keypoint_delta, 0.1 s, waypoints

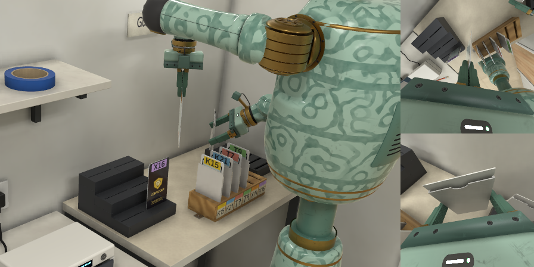R 118 730 1808, -81 56 14, 2 -21 98, 93. L -1 525 1591, 4 99 -11, 100 -3 7, 1. Base. Camera 875, 4 38 93, 99 -10 0

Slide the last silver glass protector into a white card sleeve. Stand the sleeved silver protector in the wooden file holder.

R473487471542516461469504425 L566452545511499530524501519 B500499500
